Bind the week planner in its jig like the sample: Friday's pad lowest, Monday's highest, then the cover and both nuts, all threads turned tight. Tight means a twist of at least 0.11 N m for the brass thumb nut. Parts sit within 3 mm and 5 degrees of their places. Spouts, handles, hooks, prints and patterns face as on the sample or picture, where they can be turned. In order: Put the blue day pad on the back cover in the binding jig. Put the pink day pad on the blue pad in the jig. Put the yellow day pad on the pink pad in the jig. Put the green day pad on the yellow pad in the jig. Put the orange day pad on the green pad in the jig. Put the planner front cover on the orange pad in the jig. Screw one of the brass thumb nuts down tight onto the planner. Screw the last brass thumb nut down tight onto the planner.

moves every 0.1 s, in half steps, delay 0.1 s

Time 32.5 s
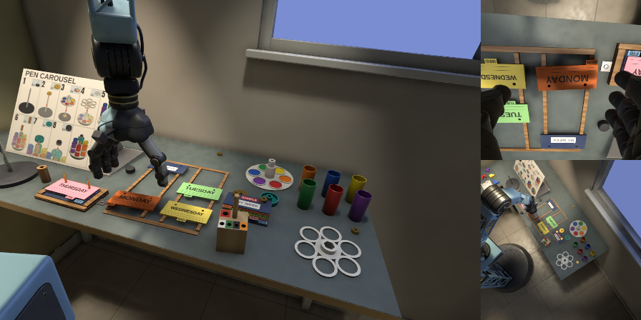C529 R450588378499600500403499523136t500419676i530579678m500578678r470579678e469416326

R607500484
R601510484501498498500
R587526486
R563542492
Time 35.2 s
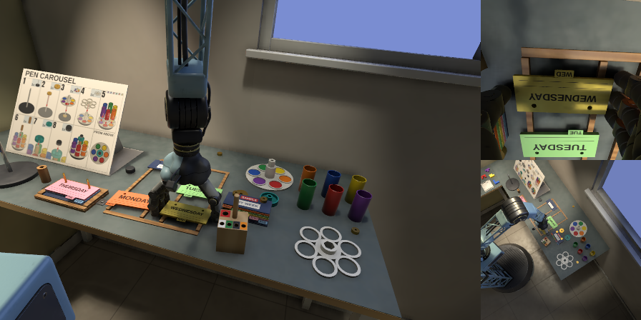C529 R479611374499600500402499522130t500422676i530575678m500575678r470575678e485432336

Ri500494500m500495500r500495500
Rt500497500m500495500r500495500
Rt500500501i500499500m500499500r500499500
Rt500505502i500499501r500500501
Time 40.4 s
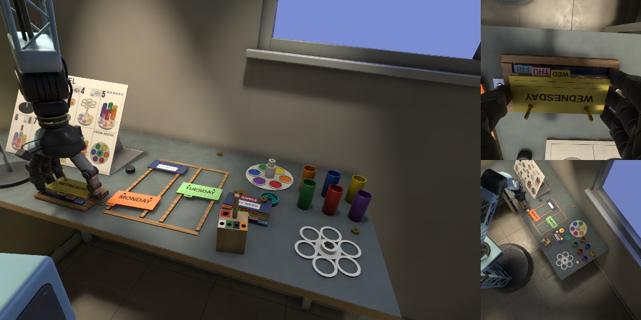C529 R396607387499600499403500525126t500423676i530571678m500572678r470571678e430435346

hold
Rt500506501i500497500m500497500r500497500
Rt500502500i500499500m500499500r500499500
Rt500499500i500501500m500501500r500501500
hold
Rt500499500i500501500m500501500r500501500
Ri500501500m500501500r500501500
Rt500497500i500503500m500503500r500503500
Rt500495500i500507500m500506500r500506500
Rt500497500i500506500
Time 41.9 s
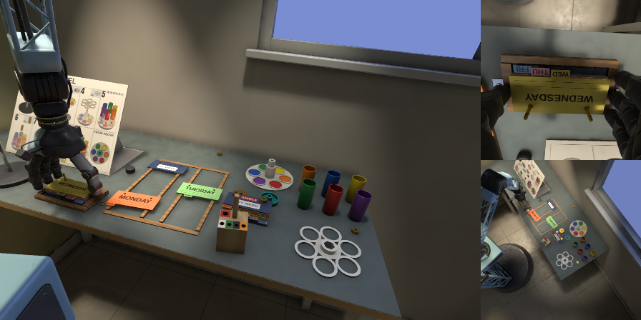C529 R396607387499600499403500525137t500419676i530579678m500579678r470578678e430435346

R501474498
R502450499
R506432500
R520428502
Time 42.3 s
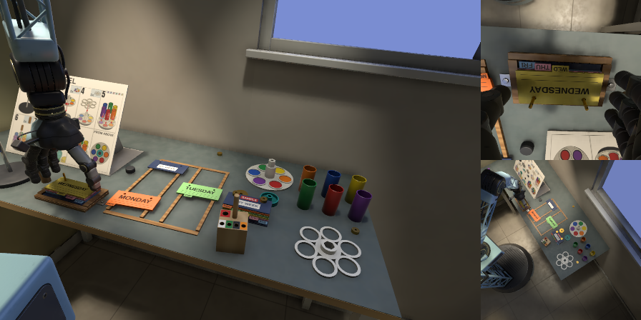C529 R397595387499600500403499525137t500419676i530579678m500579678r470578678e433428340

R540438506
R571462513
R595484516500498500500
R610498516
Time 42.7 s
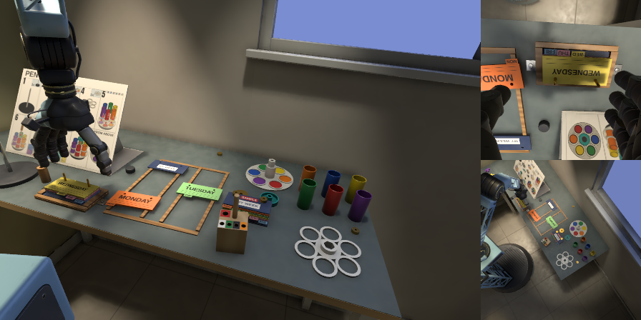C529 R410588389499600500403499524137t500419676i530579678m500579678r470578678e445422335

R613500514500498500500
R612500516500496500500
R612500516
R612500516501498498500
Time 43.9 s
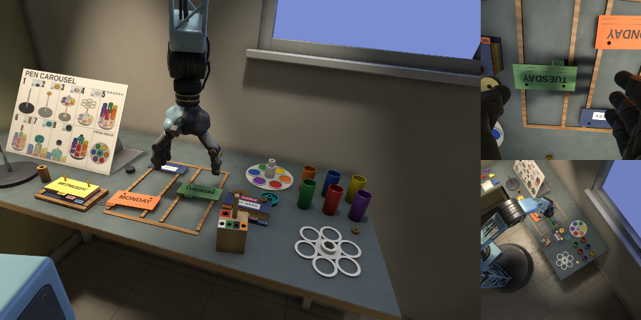C529 R479592399500600499402500519137t500419676i530579678m500579678r470578678e488428331

R532552505
R514546502
R502536499
R498520499
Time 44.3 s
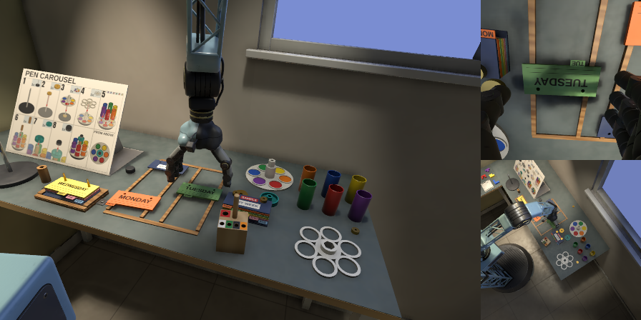C529 R484601399500600499402500519137t500419676i530579678m500579678r470578678e491435336

R498508499
R500502500500498500500
hold
hold
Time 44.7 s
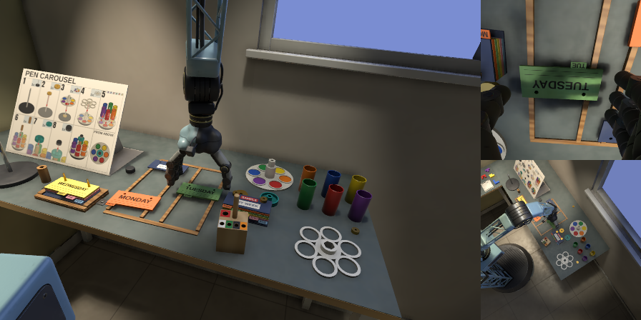C529 R484603399500600499402500518137t500419676i530579678m500579678r470578678e491436337

hold
R500506500
R500516500
R498526499502500501500
R498530501
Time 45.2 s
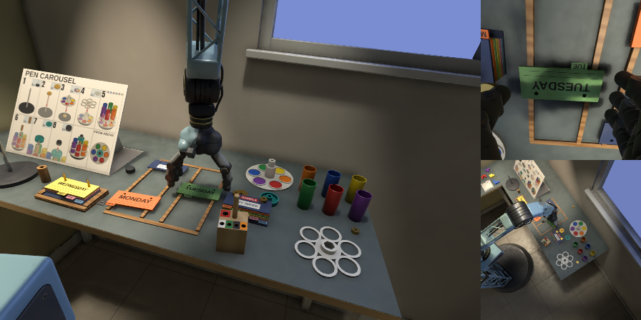C529 R484605399500600500402500518137t500419676i530579678m500579678r470578678e491438338

R500528500
R500522500
R500512500
R500506500
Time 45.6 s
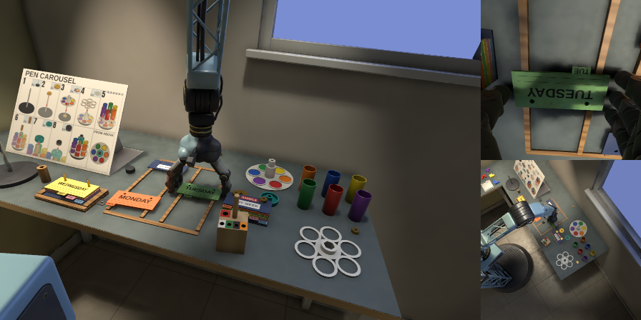C529 R483610399500600500402500518137t500419676i530579678m500579678r470578678e491441341

hold
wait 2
Rt500504500i500496500m500497500r500496500
Rt500505500i500494500m500495500r500495500
Rr500495500
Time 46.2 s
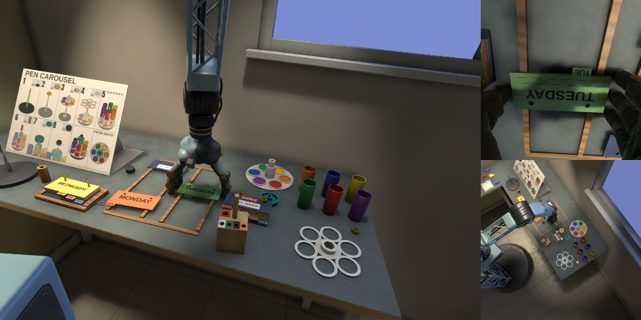C529 R483611399500600500402500518134t500420676i530577678m500577678r470577678e491441341

Rt500503500i500494500m500495500r500495500
Rt500498500i500499500m500495500r500495500
Rt500500501i500499500m500499500r500499500
Rt500505502i500498501r500499501
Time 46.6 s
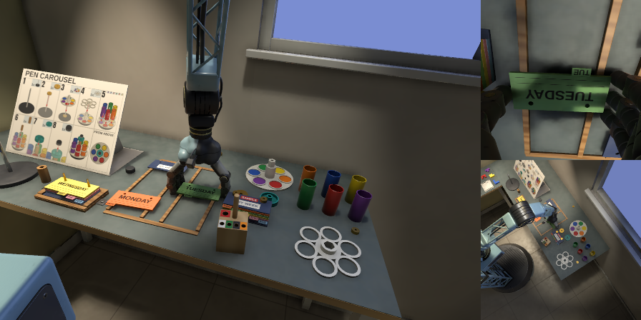C529 R483611399500600500402500518128t500421676i530573678m500572678r470571678e491441341

Rt500509502i500496501m500500501r500499501
R500496500t500507502m500499501
R500490500t500508501i500494501m500495501r500496500
R500478500
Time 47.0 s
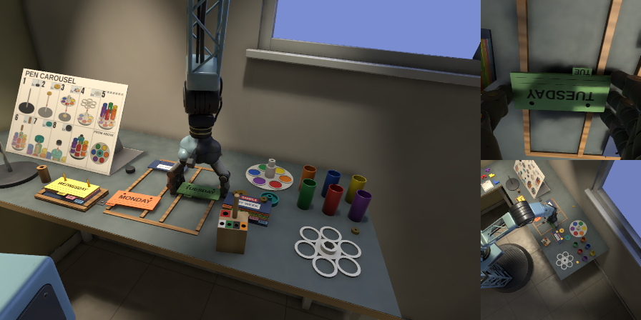C529 R483610399500600500402500518127t500424677i530573678m500574679r470571679e491441340

R500464500
R498444499
R496426499r500498500
R482424499
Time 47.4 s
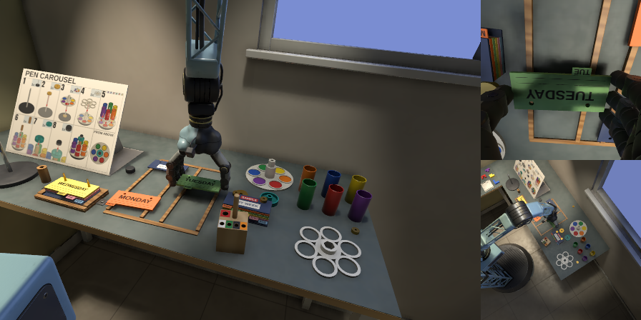C529 R483599399500600501402500518126t500424676i530573678m500573678r470570678e490433334

R458438500
R430460502498502501500e467474490
R408482502498504501500e454486507
R394496500e440492518
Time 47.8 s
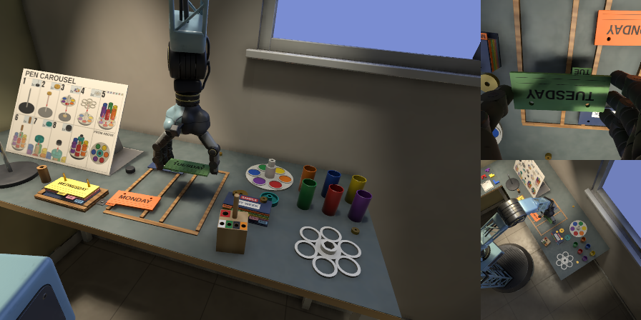C529 R470589399499600500402499519126t500424676i530573678m500573678r470570678e483427332

R387500502500502500500e434492520
R389500503e434496520
R391500501500502500500e434498518
R389500501
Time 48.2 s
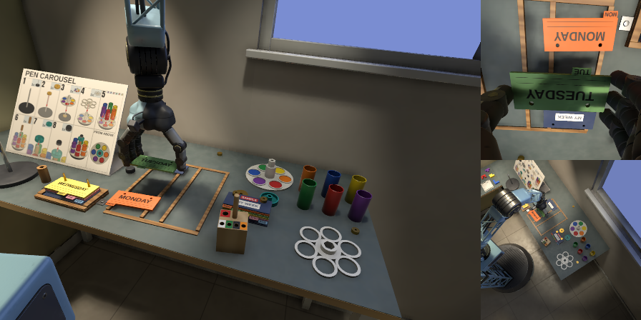C529 R446589400500600500402500521126t500424676i530573678m500573678r470570678e468426336

R387500500499504502500
R389500501
R391500501500502500500
R396500500502502501500
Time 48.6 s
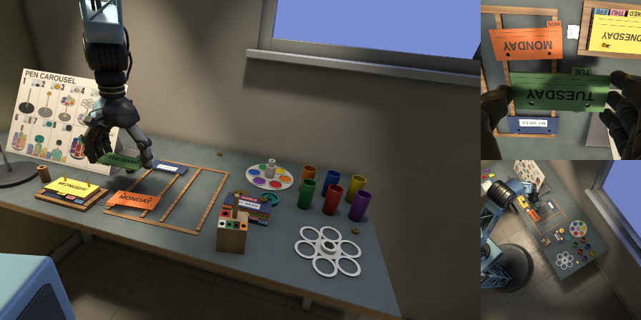C529 R422589400500600500403500523126t500424676i530573678m500573678r470570678e454426339

R400500500
R415506500
R430516502500502500500
R451524502
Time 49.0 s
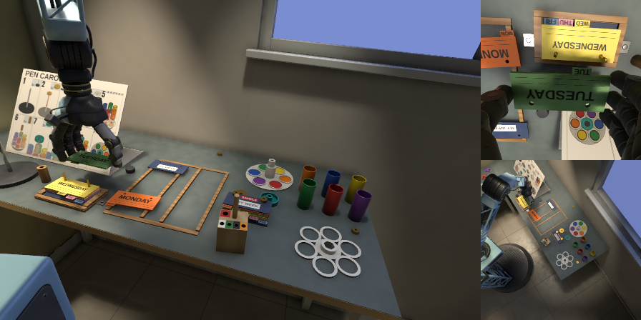C529 R404591400500600500403500524126t500424676i530573678m500573678r470570678e441429342

R473526500
R490520499
R498512499
hold
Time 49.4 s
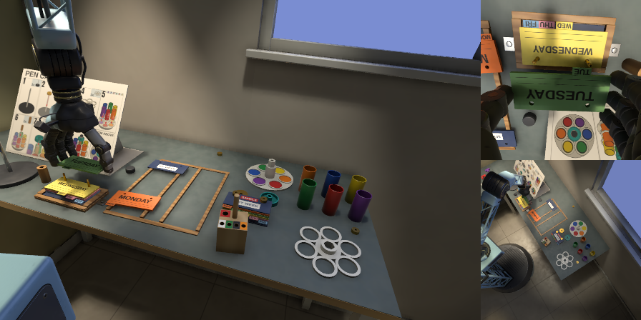C529 R400596400500600500403500525126t500424676i530573678m500573678r470570678e438432344

hold
hold
R497500489
R494502477
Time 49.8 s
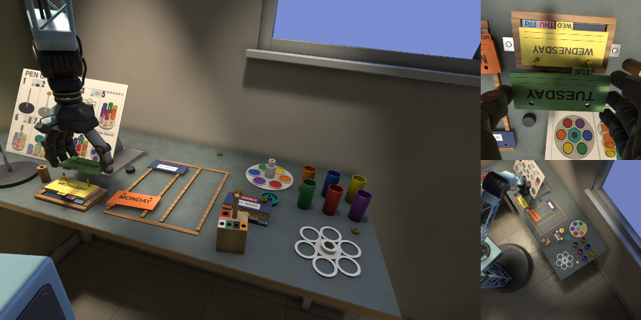C529 R400596400500600500403500525126t500424676i530573678m500573678r470570678e438432344

R489502461500502500500
R486504450
R487506452
R490510464
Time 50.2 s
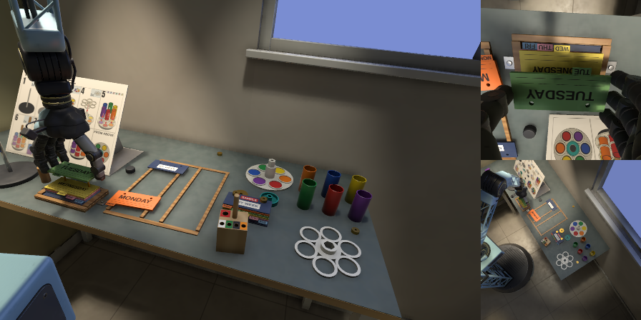C529 R397597390500600501403500526126t500424676i530573678m500573678r470570678e434429341

R494512477
R497514491
R501520498t500506501m500496500r500497501
R502524501
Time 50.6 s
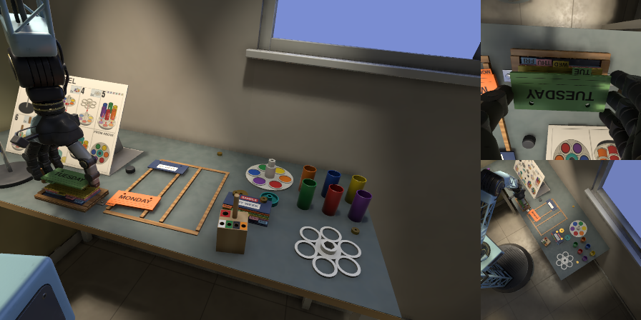C529 R396600387500600500403500526126t500424676i530573678m500573678r470570678e432430342

R502526501
R500524500
R500518500
hold
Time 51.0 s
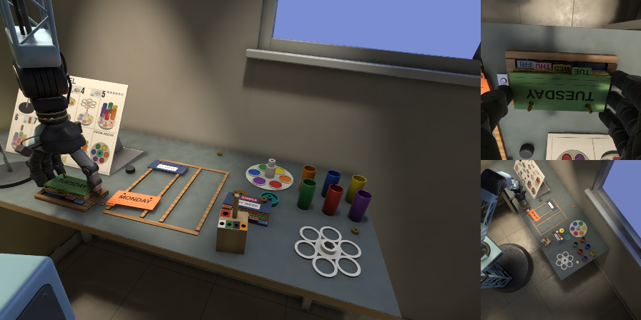C529 R397605388500600500403500526126t500423676i530572678m500573678r470569679e430433345

R500500500
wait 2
R500500500
Rt500505500i500496500m500497500r500498500
Rt500502500i500499500m500499500r500499500
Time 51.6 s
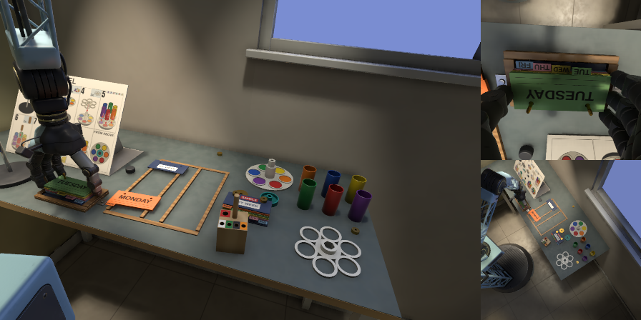C529 R396605388500600500403500526128t500422676i530573678m500573678r470570679e430433345

Rt500499500i500501500m500501500r500501500
hold
Ri500501500m500501500r500502500
Rt500499500i500501500m500501500
Rt500497500i500503500m500503500r500503500
Rt500496500i500505500m500505500r500507500
Rt500498500
Ri500503500r500505499
hold
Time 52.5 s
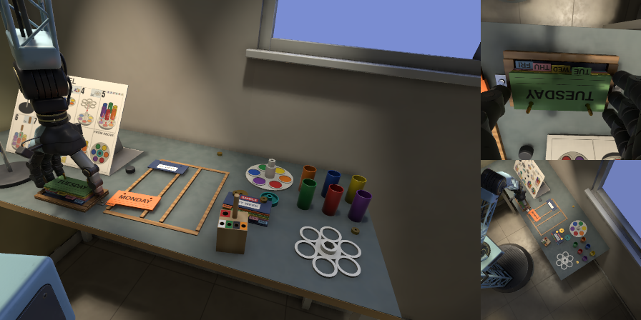C529 R396605388500600500403500526137t500418676i530578678m500578678r470577679e430433345

hold
R500498500r500501500
R500488500
R500474500
R502450499
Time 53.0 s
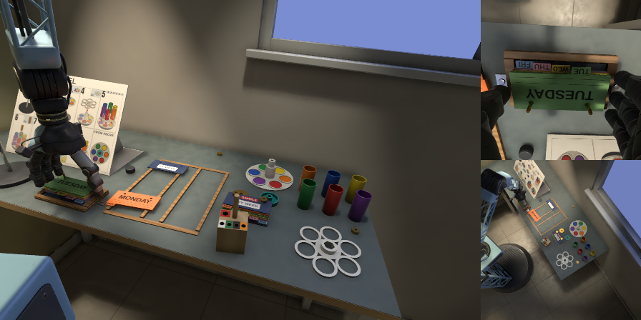C529 R396604388500600500403500526137t500418676i530579678m500578678r470579678e431432343

R507432498
R528432496
R552448493498496499500
R582472491498494499500
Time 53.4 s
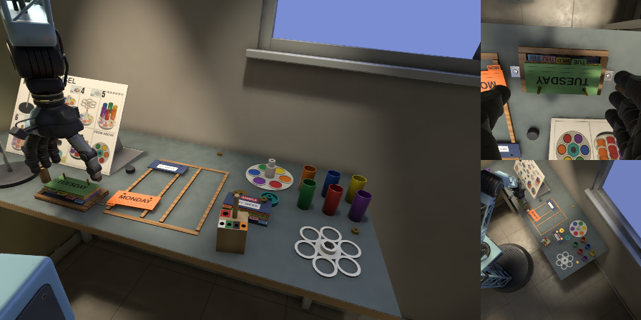C529 R400591387500600501403500525137t500418676i530579678m500579678r470579678e438422336

R603490489498492499500
R612498487500492500500
R613502485500492500500
R604514487500494500500
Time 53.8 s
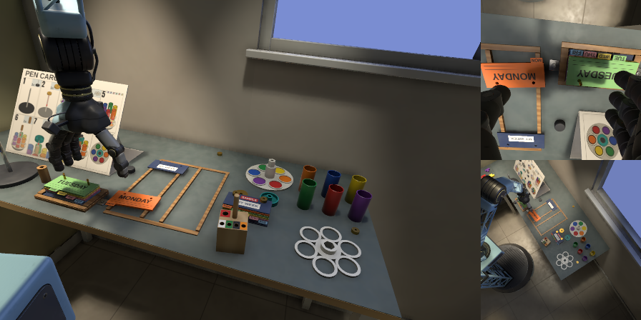C529 R422588384500600500402500519137t500418676i530579678m500579678r470579678e453419332

R593528490498494499500
R565544492
R537554496500498500500
R515550498
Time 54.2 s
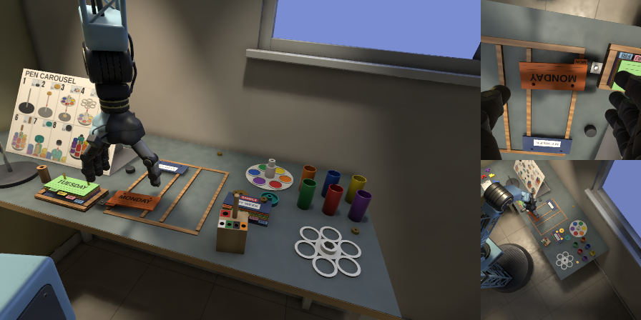C529 R439597382499600500401499515137t500418676i530579678m500579678r470579678e462424336

R504538499
R500520500501500498500
R500510500
hold
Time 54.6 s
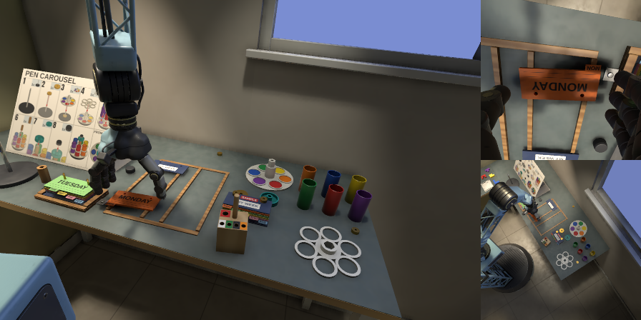C529 R440602382500600500401500515137t500418676i530579678m500579678r470579678e460427339

hold
hold
hold
R500508500
R500516500
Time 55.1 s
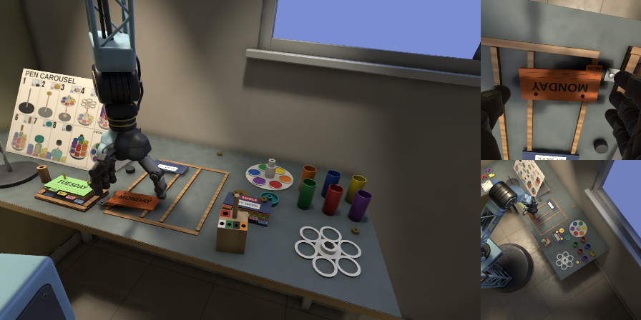C529 R440603382500600500401500515137t500418676i530579678m500579678r470579678e460428340

R500526500
R501530498501498502500
R501528498
R502520501500500500500
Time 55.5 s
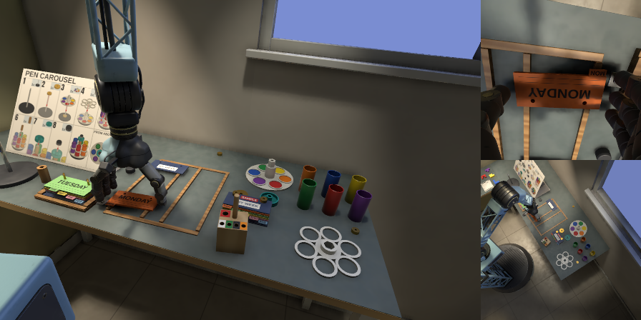C529 R440609382499600500401499514137t500418676i530579678m500579678r470579678e459432343

R500512500
R498506499
hold
hold
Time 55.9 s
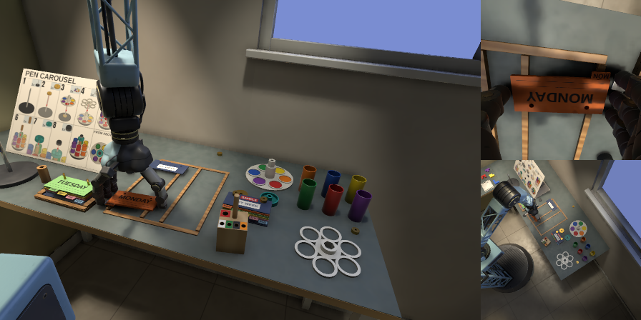C529 R440610382499600500401499515137t500418676i530579678m500579678r470579678e459433344

Rt500504500i500496500m500496500r500496500
Rt500506500i500494500m500495500r500495500
Rm500495500r500495500
Ri500493501m500495500r500495500
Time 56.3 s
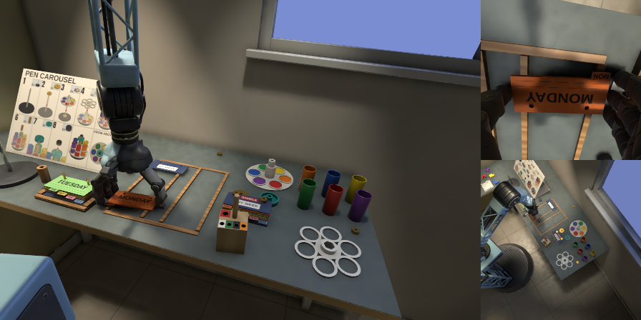C529 R440610382499600500401499515128t500423676i530577677m500574678r470575678e459433344

Rt500497500i500493501m500499500r500495500
Rt500500501i500497501m500499500r500499500
Rt500505502i500496502m500498501
Rt500509502m500496501r500500501
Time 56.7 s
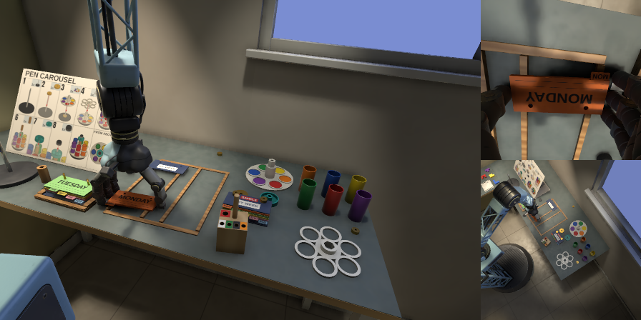C529 R440610382499600500401499515128t500421676i530576678m500573678r470573678e460433344

R502498501t500507502i500496501r500499501
R502492501t500507501i500494501m500494501r500496501
R500480500r500495501
R500466500i500497500
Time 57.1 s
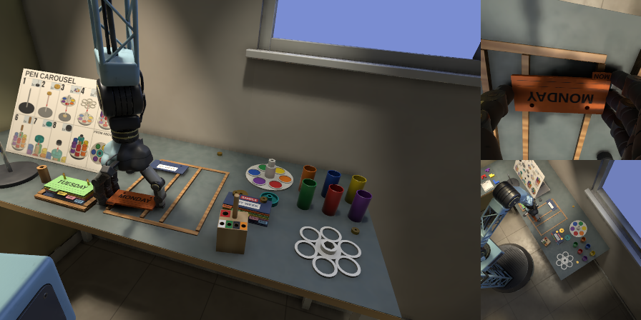C529 R440607382499600500401499515126t500424677i530573678m500573678r470573678e459431343

R500450500i500498500
R500430500r500496500
R486426504
R469436512500502500500
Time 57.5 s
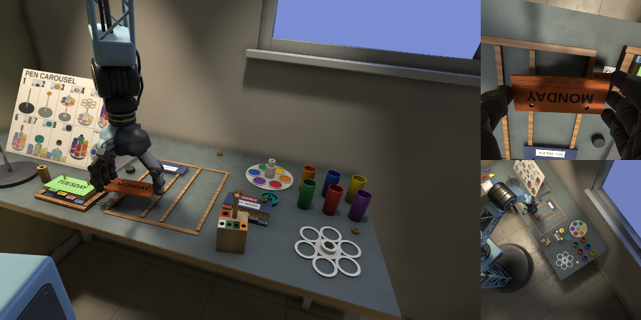C529 R439595382499600500401499515126t500423677i530573678m500573678r470573678e462422335

R445458523500504500500
R421480535500506500500
R407494539498508501500
R403500540498508501500
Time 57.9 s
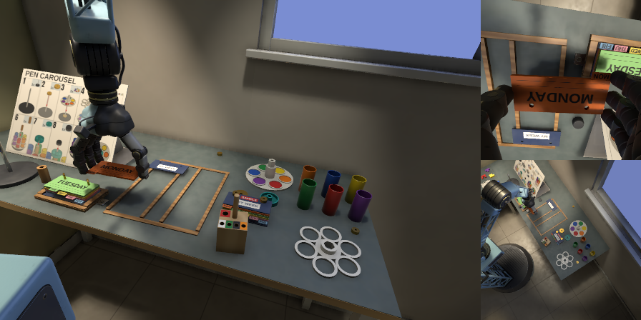C529 R424589389499600500402499519126t500423677i530573678m500573678r470573678e454422335

R407500539500506500500
R415502535502506501500
R426508530
R443516523501504502500
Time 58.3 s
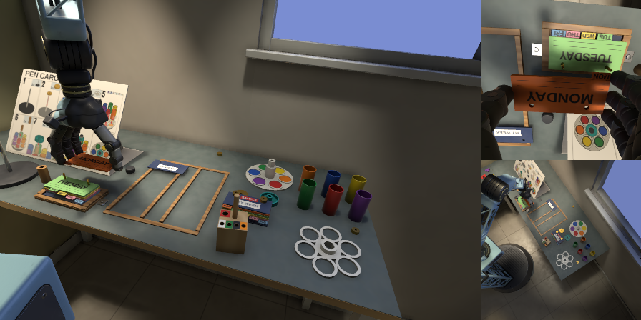C529 R406590397500600500403500523126t500423677i530573678m500573678r470573678e443427340

R461522518
R478524510
R491520503
R498510501
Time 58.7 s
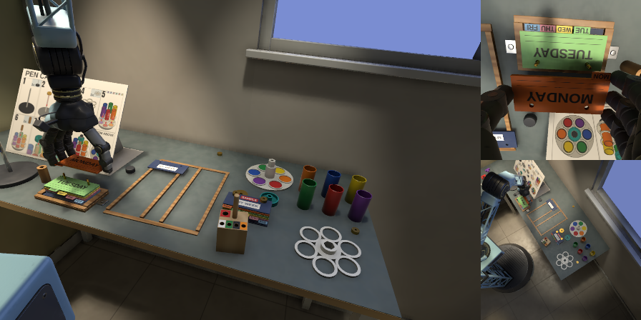C529 R400595399499600500403499524126t500423677i530573678m500573678r470573678e439431344

hold
R500500500
hold
hold
R497500491
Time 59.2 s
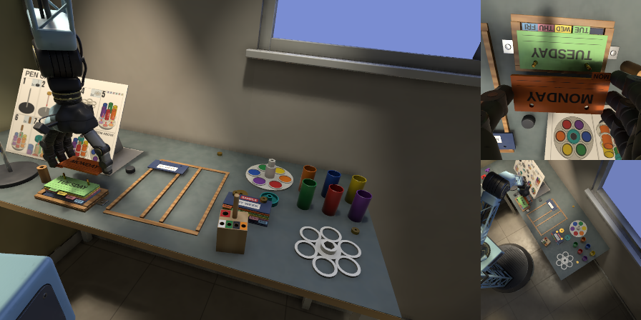C529 R400595399499600500403499524126t500423677i530573678m500573678r470573678e439431344

R494502479
R490502462
R487502452501502498500
R487502452
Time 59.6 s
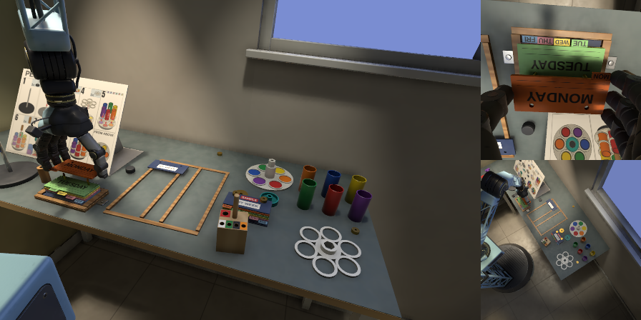C529 R398596392499600501403499525126t500423677i530573678m500573678r470573678e435429342

R487506459
R493510475
R497514489
R501516498
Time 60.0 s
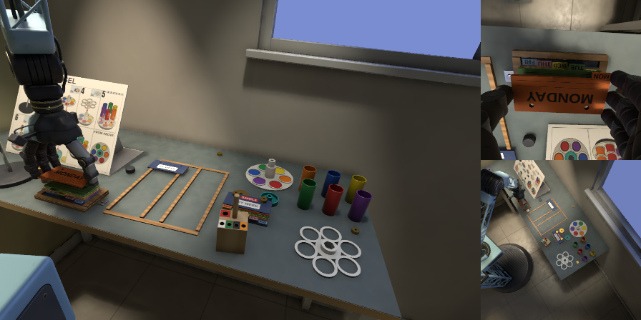C529 R396598386500600501403499525126t500423677i530573678m500573678r470573678e432428340

R500518500
R500520500
R500522500
R500516500
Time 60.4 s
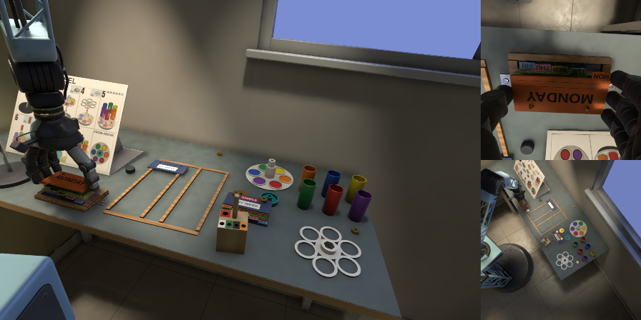C529 R396602386500600501403499525126t500423677i530573678m500573678r470573678e430431343

hold
hold
R500500500
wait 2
Rt500505501i500499500m500496501
Rt500502500i500499500m500499500r500499500
Rt500499500i500501500m500501500r500501500
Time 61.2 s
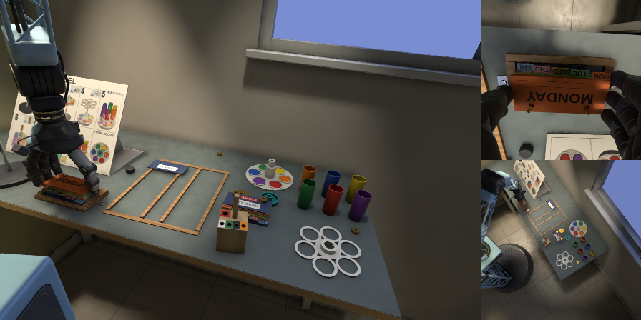C529 R396603386500600501403499525129t500422676i530574678m500574678r470574678e430432343

hold
Rt500499500i500502500m500501500r500501500
Rt500499500m500501500r500501500
Rt500497500i500503500m500503500r500503500
Rt500496500i500504500m500504500r500504500
Rt500498500m500504500r500504500
Rr500503500
Ri500501500
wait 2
R501490498
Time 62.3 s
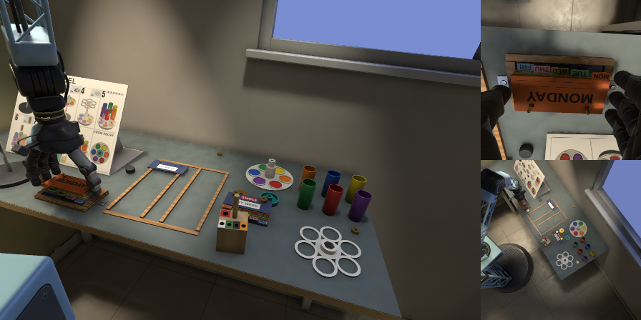C529 R396603386500600501403499525137t500419676i530579678m500579678r470579678e430431343

R502476499e517486491
R504452501
R510436503
R528438504
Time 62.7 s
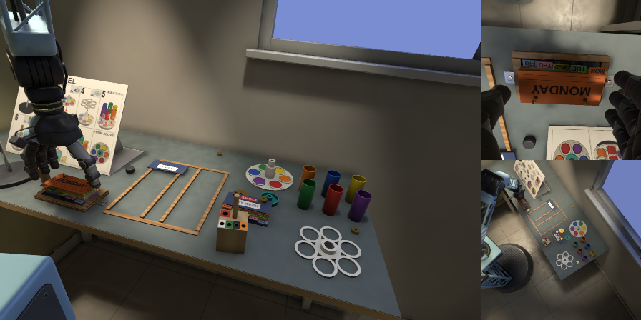C529 R397594387499600501403499525137t500418676i530579678m500579678r470579678e435426339

R554454508498498499500
R582476518
R601494526
R604500535
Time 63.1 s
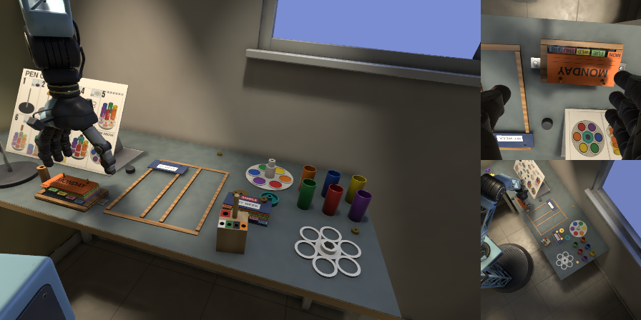C529 R412588390500600500403500524137t500418676i530579678m500579678r470579678e447422336

R602500543500498500500
R597500554
R589500566501498498500
R580500576
